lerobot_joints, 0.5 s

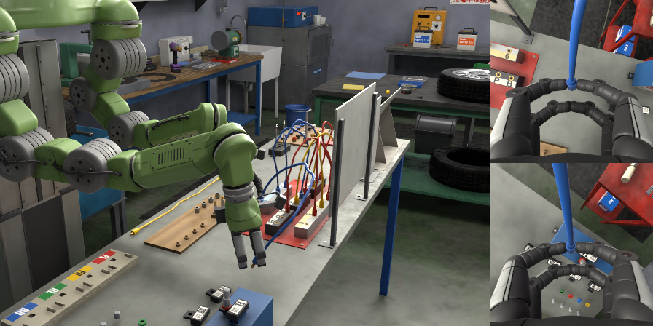R joints -12 21 54 34 48 -126 110, 635 -67 176, 13 9 -99, 60 -80 0, 9, tips 18 -12 131, 18 13 131, -18 5 129, -18 -5 129. L joints -6 -48 94 65 23 -103 143, 511 191 170, 44 12 -89, 27 -96 1, 9, tips 19 13 131, 18 -12 131, -18 -5 129, -18 5 129. Torso joints 800. Base. Camera 1062 -884 720, -45 83 -34, 88 48 1
{"right_j1.pos": -11.6, "right_j2.pos": 21.0, "right_j3.pos": 54.5, "right_j4.pos": 34.1, "right_j5.pos": 48.4, "right_j6.pos": -126.4, "right_j7.pos": 110.4, "right_grip.pos": 7, "right_thumb_x.pos": 18.3, "right_thumb_y.pos": -12.1, "right_thumb_z.pos": 130.6, "right_index_x.pos": 18.4, "right_index_y.pos": 12.8, "right_index_z.pos": 130.7, "right_middle_x.pos": -18.4, "right_middle_y.pos": 5.4, "right_middle_z.pos": 129.4, "right_ring_x.pos": -18.4, "right_ring_y.pos": -4.6, "right_ring_z.pos": 129.2, "left_j1.pos": -6.4, "left_j2.pos": -47.8, "left_j3.pos": 94.3, "left_j4.pos": 64.6, "left_j5.pos": 22.9, "left_j6.pos": -103.5, "left_j7.pos": 142.9, "left_grip.pos": 7, "left_thumb_x.pos": 18.9, "left_thumb_y.pos": 12.8, "left_thumb_z.pos": 130.7, "left_index_x.pos": 18.4, "left_index_y.pos": -12.2, "left_index_z.pos": 131.2, "left_middle_x.pos": -18.4, "left_middle_y.pos": -5.1, "left_middle_z.pos": 129.1, "left_ring_x.pos": -18.4, "left_ring_y.pos": 5.1, "left_ring_z.pos": 129.4, "t1.pos": 799.6, "forward.pos": 0.0, "left.pos": 0.0, "turn_left.pos": 0.0}

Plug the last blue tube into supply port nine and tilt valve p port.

{"right_j1.pos": -11.6, "right_j2.pos": 20.9, "right_j3.pos": 54.6, "right_j4.pos": 34.1, "right_j5.pos": 48.4, "right_j6.pos": -126.4, "right_j7.pos": 110.5, "right_grip.pos": 0, "right_thumb_x.pos": 18.4, "right_thumb_y.pos": 6.7, "right_thumb_z.pos": 117.2, "right_index_x.pos": 15.4, "right_index_y.pos": -16.2, "right_index_z.pos": 105.7, "right_middle_x.pos": -18.4, "right_middle_y.pos": -20.9, "right_middle_z.pos": 107.2, "right_ring_x.pos": -18.4, "right_ring_y.pos": 20.6, "right_ring_z.pos": 106.9, "left_j1.pos": -6.4, "left_j2.pos": -47.8, "left_j3.pos": 94.4, "left_j4.pos": 64.6, "left_j5.pos": 23.0, "left_j6.pos": -103.6, "left_j7.pos": 142.8, "left_grip.pos": 0, "left_thumb_x.pos": 18.9, "left_thumb_y.pos": 3.6, "left_thumb_z.pos": 124.6, "left_index_x.pos": 17.4, "left_index_y.pos": 3.9, "left_index_z.pos": 122.1, "left_middle_x.pos": -18.4, "left_middle_y.pos": 6.9, "left_middle_z.pos": 121.9, "left_ring_x.pos": -18.4, "left_ring_y.pos": -7.0, "left_ring_z.pos": 121.3, "t1.pos": 799.6, "forward.pos": -0.2, "left.pos": 0.3, "turn_left.pos": 0.0}
